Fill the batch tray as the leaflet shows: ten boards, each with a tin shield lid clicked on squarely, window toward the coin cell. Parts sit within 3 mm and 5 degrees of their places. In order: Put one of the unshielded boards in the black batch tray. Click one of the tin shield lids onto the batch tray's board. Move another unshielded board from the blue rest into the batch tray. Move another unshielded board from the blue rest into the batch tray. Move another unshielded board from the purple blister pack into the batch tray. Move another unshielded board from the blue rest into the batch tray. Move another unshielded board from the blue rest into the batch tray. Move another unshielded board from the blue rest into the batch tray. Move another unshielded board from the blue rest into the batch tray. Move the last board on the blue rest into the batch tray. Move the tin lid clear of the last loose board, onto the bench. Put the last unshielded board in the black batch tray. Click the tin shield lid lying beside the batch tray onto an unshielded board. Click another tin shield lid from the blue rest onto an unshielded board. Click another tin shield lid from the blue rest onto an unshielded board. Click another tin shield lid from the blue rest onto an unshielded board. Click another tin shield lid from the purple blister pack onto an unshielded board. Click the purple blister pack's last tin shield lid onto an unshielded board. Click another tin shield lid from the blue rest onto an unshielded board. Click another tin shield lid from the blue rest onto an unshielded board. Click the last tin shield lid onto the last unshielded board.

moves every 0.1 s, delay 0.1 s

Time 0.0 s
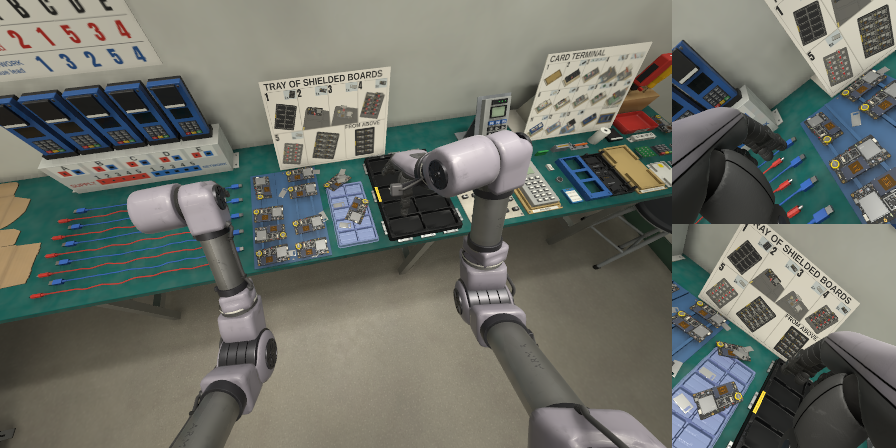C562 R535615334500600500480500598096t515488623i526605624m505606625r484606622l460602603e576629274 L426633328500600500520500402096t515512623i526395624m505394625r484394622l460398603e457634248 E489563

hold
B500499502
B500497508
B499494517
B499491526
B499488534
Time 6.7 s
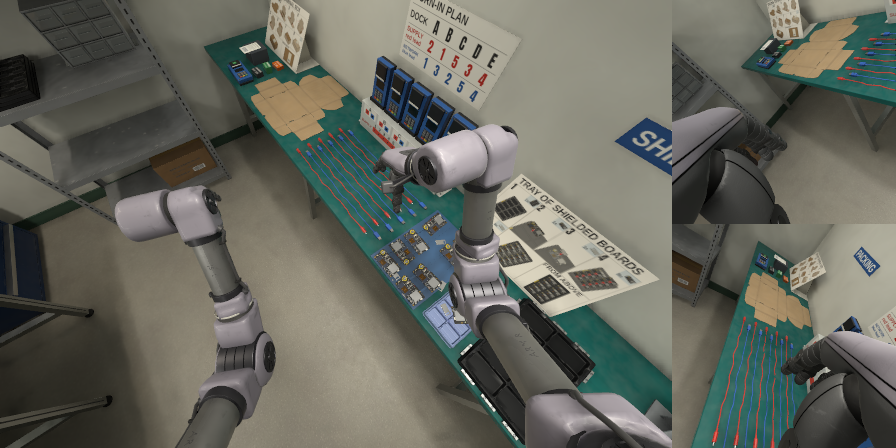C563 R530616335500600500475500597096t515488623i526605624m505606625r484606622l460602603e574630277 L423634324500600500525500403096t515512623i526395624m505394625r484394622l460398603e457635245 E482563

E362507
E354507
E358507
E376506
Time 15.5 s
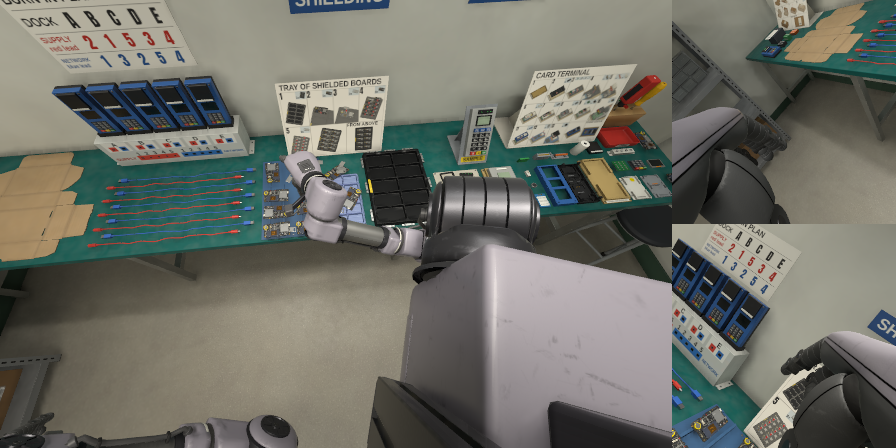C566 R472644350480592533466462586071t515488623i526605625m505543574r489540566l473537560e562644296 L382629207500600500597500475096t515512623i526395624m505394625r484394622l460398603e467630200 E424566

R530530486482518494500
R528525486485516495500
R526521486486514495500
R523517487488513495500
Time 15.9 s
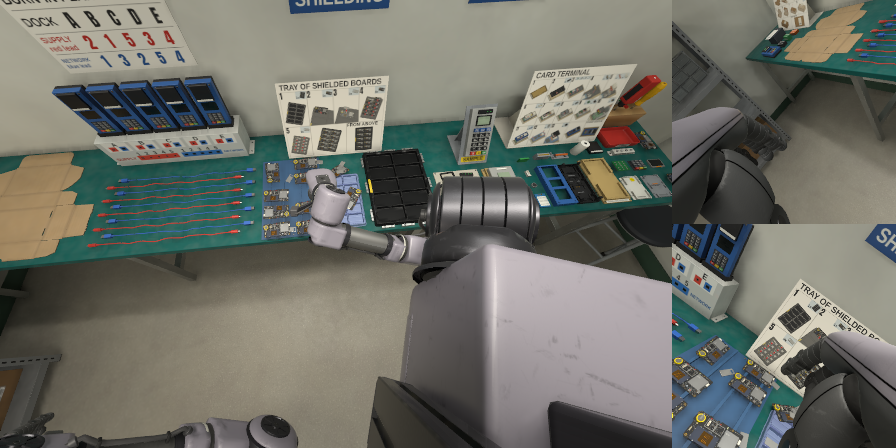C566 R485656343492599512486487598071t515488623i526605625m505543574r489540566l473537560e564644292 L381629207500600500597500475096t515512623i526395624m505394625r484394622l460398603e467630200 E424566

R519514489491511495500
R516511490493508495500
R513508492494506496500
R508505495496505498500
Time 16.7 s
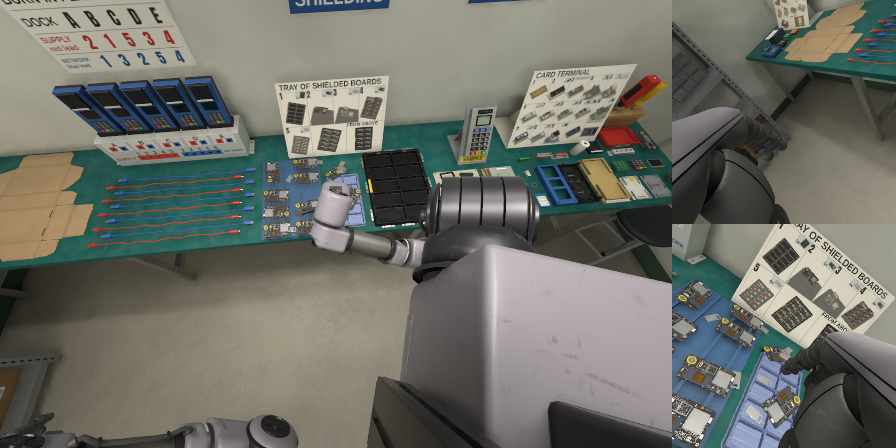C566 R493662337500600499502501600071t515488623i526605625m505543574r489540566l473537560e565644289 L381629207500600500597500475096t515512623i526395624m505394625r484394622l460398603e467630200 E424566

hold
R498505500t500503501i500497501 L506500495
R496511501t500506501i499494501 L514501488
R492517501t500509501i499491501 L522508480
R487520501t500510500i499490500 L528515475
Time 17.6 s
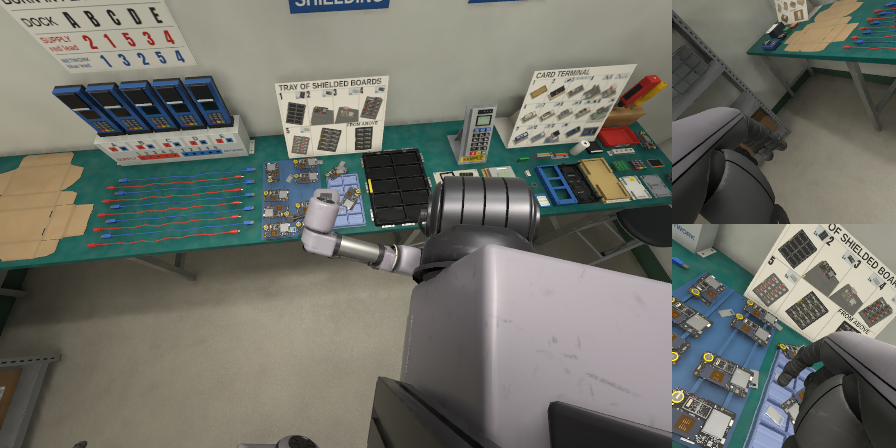C566 R484676338500600499502501600043t515506621i524585622m505543574r489540566l473537560e557647284 L399638192499600500597501475096t515512623i526395624m505394625r484394622l460398603e485643183 E424566

R481530503t500508496i500497500 L532524472
R482532502t501514498i499487497m500500497r500500498l500500498 L532524472
R484533501t500501497i500498496m500500499r500500501l500501500 L532525472
R487533501t500503498i500496498r500500499 L531525472
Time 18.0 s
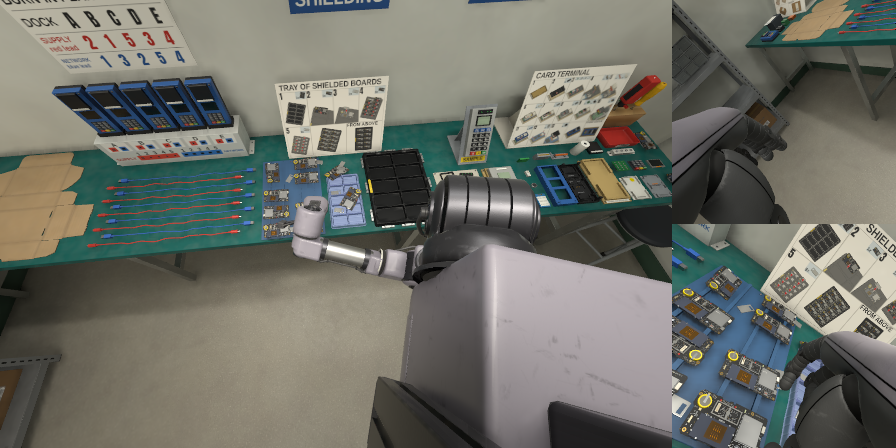C566 R476689339500600499502501600023t516520613i523573614m505544573r489540565l473537559e550648283 L412648180499600500597501475096t515512623i526395624m505394625r484394622l460398603e503647162 E424566

R491531501t501513493i499488493m500500498r500500498l500500498 L531525472
R494526500t499497498i500503498m500500501r500500501l500499500 L531524473
R497520500 L532525472
R499514501t499489501r500500502 L531525473
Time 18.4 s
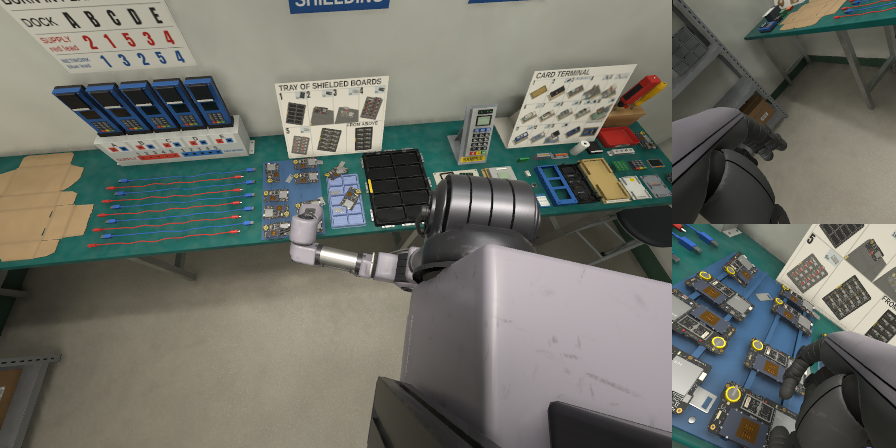C566 R472702340500600499502501600019t516523608i523570609m505543573r489540565l473537558e547648282 L426659168500600500597500475096t515512623i526395624m505394625r484394622l460398603e523638132 E424566

R500507500 L530525474
L528524475
L523519480
L516513487
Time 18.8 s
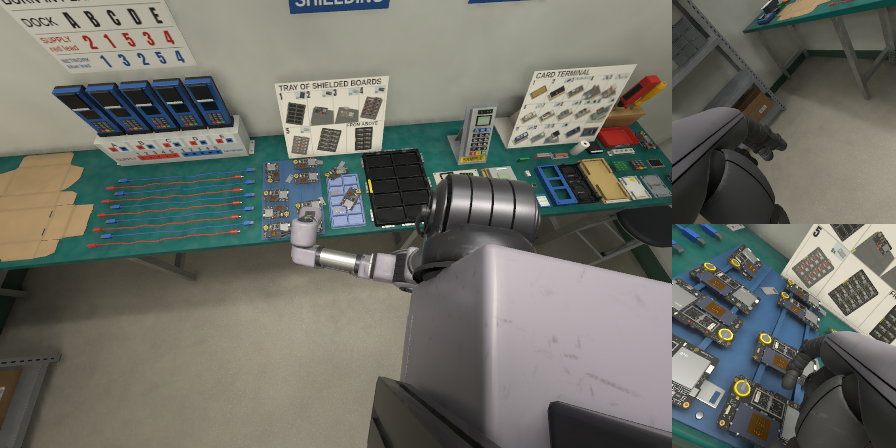C566 R472704340500600499502501600029t515516608i524577610m505543574r489540566l473537559e547648282 L439669156500600500597500475096t515512623i526395624m505394625r484394622l460398603e534618108 E424566

L508507494
hold
hold
hold
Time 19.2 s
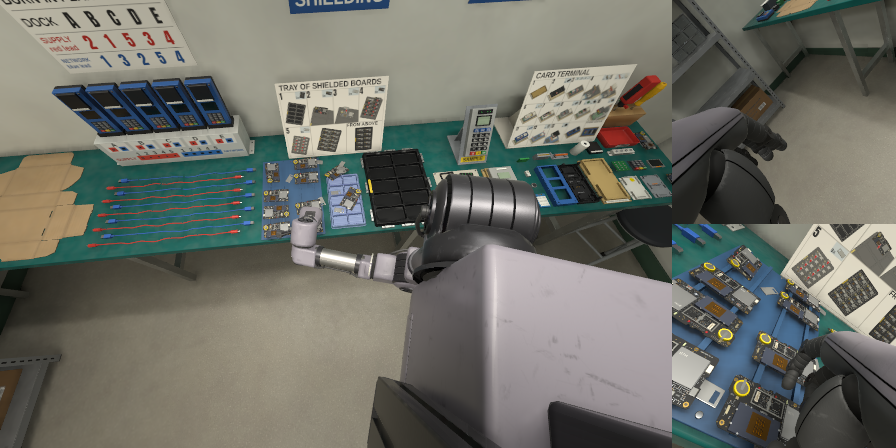C566 R472704340500600499502501600029t515516608i524577610m505543574r489540566l473537559e547648282 L442672154500600500597500475096t515512623i526395624m505394625r484394622l460398603e535614105 E424566

R500509501
R500517501
R500516501
R500512501
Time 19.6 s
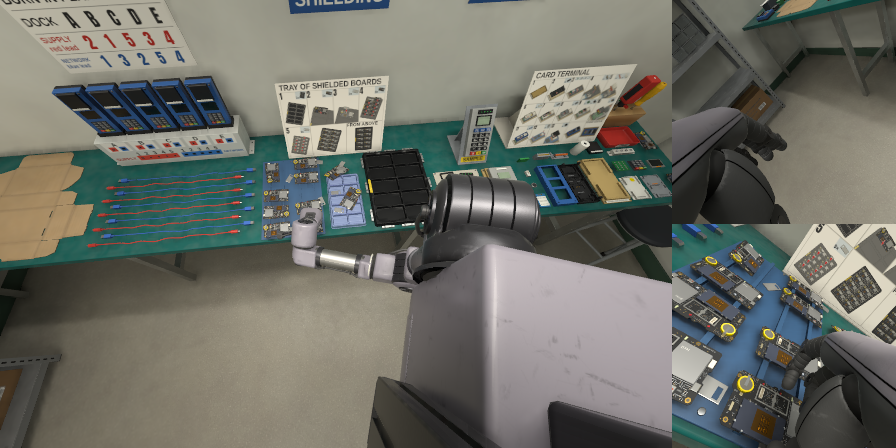C566 R472709340500600499502501600029t515516608i524577610m505543574r489540566l473537559e546648283 L442671154500600500597500475096t515512623i526395624m505394625r484394622l460398603e535614105 E424566

hold
R500502500
Rt500501500i500499501
Rt500505500i499495500
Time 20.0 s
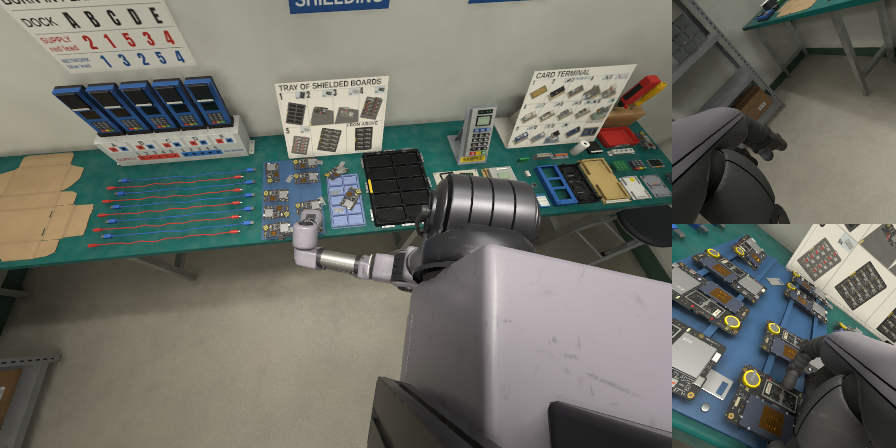C566 R472711340500600500502500600029t515516608i524576609m505543574r489540566l473537559e546648283 L442672154500600500597500475096t515512623i526395624m505394625r484394622l460398603e535614105 E424566

hold
Rt500505500i499495500
R500501499500500500500t500504500i499496501
Rt501500500i499496501
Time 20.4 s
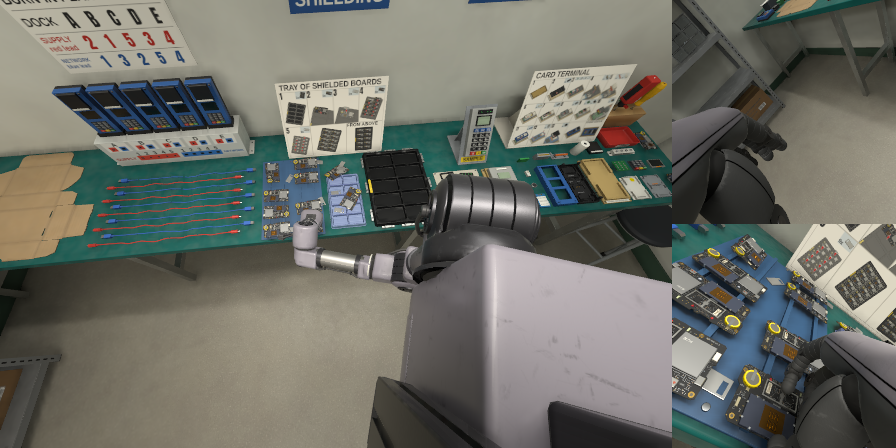C566 R472711340500600500502500600021t515521609i523570609m505543574r489540566l473537559e546648283 L442672154500600500597500475096t515512623i526395624m505394625r484394622l460398603e535614105 E424566

Rt500498500i499496501
Ri499495501
Ri500495500
Ri499495500
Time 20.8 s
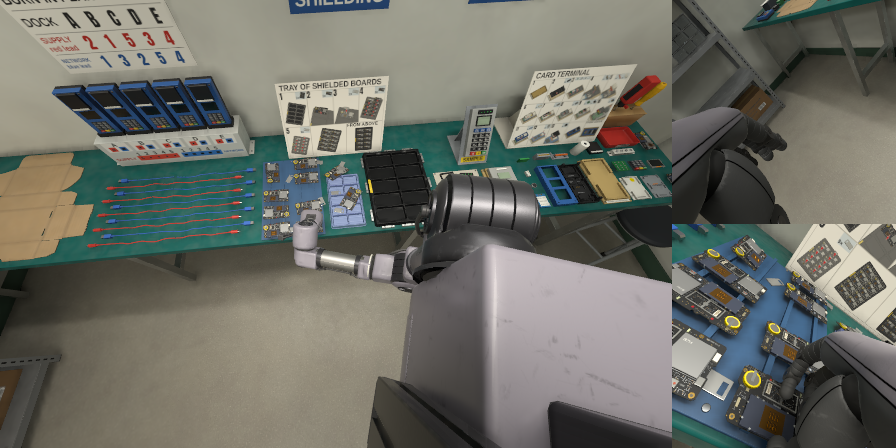C566 R472711340500600500502500600020t515519609i522564609m505543574r489540566l473537559e546648283 L442672154500600500597500475096t515512623i526395624m505394625r484394622l460398603e535614105 E424566

Ri499495500
Ri499496501
Ri499496501
Ri499496501
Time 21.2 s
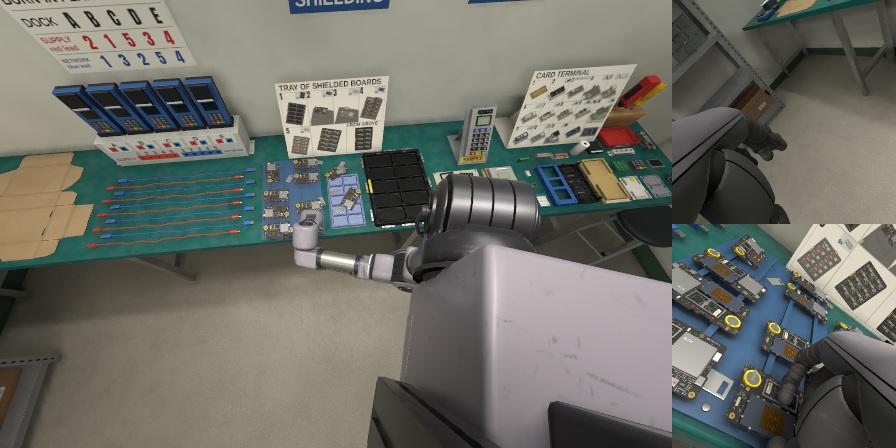C566 R472711340500600500502500600017t515519609i522559610m505543574r489540566l473537559e546648283 L442672154500600500597500475096t515512623i526395624m505394625r484394622l460398603e535614105 E424566

Ri499495500
Ri499495500
Rt500502500i500499500
Rt501505499i500498498m500500499r500500499l500501499
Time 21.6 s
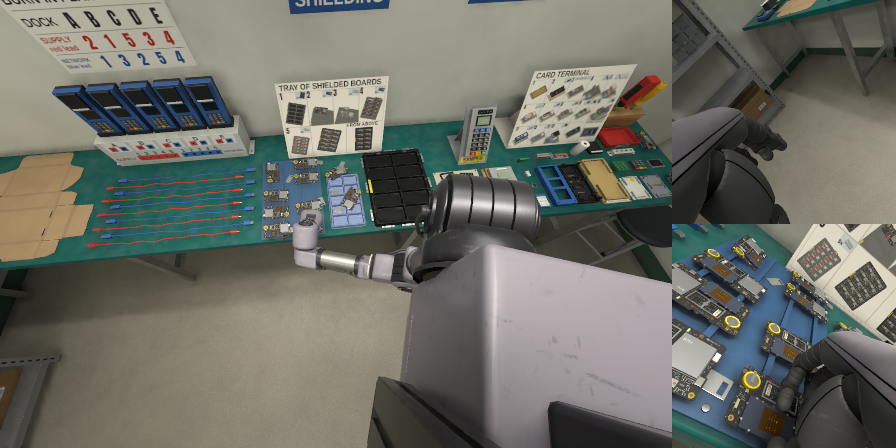C566 R472711340500600500502500600015t515519609i522554610m505543574r489540566l473537559e546648283 L442672154500600500597500475096t515512623i526395624m505394625r484394622l460398603e535614105 E424566

Rt501506499i500498498m500500497r500500497l500500498
R500497500l500500497
R500491501m500500497r500500497
R500485501m500500497r500500497l500500498
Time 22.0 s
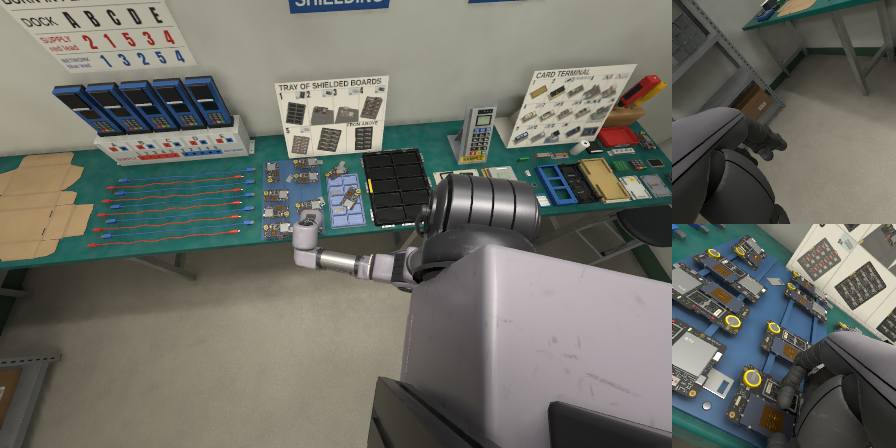C566 R472709340500600500502500600013t515522609i522557610m505544571r489540563l473537556e546648283 L442671154500600500597500475096t515512623i526395624m505394625r484394622l460398603e535614105 E424566

R500483500t500502498m500500497r500500497l500500498
R500489500
Rm500500497r500501497l500501498
hold
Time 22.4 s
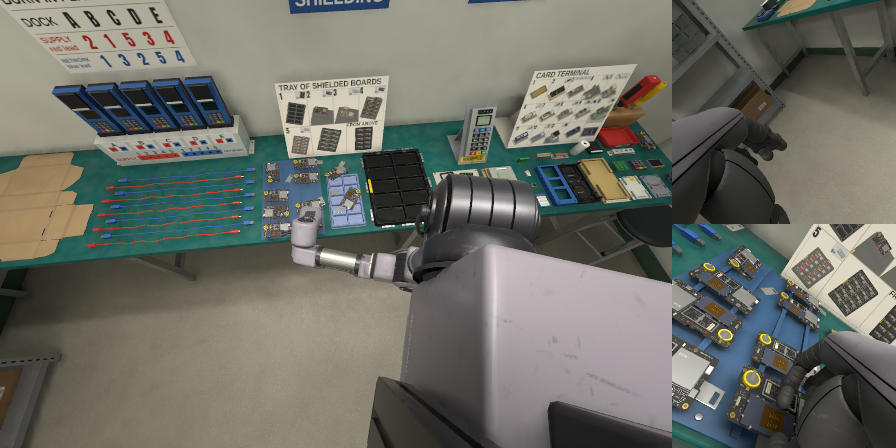C566 R472704340500600500502500600013t515522609i522557610m505544567r489540560l473538554e547648283 L442671154500600500597500475096t515512623i526395624m505394625r484394622l460398603e535614105 E424566

hold
Rt501501499i500497498
Rt500500501i500499500m500500501r500499501l500499501
Rt500499500i500501500
hold
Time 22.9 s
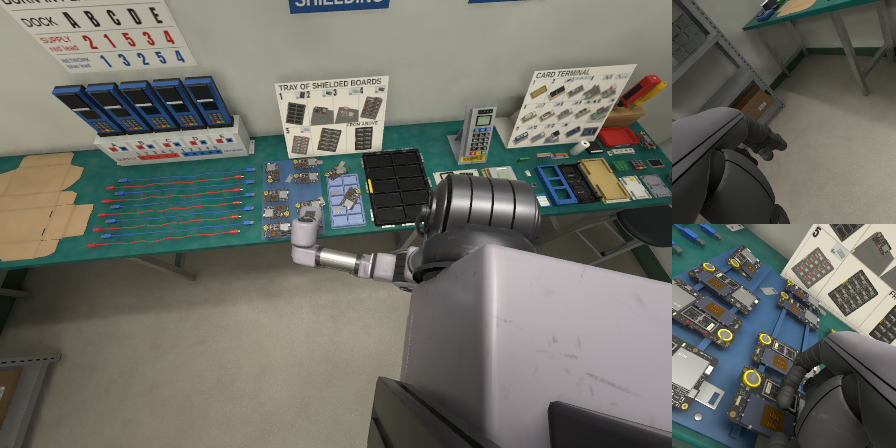C566 R472704340500600500502500600013t515522609i522557611m505544566r489540559l473538554e547648283 L442671154500600500597500475096t515512623i526395624m505394625r484394622l460398603e535614105 E424566

Rt500498500i500504500m500500502r500500502l500500501
Rt500495500i501510500m500500505r500500504l500500503
Rt500492502i501514499m500500505r500500505l500500504
Rt500491505i501514499m500500505r500500504
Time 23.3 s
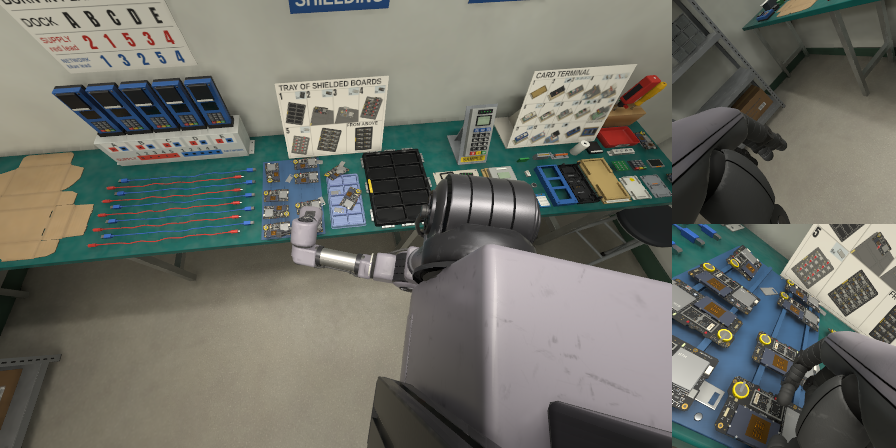C566 R472704340500600500502500600021t515518609i522564610m505543570r489540562l473537556e547648283 L442671154500600500597500475096t515512623i526395624m505394625r484394622l460398603e535614105 E424566

Rt500494506i501510500r500500503l500500502
Rt500497503
Rt501500500i500502500l500500501
Rt500502498
